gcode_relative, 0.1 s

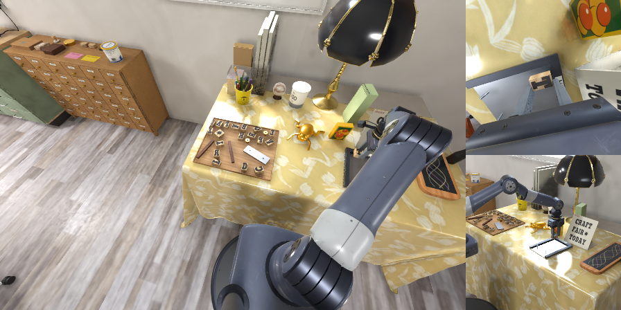R 631 -294 66, 0 0 -100, 99 -11 0, 41. Base. Camera 10 171 751, 54 15 -83, 26 -96 0

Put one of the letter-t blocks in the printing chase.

G91 G1 X-0.2 Y0.7 Z-3.0 A0.0 B0.0 C0.0 S34.5
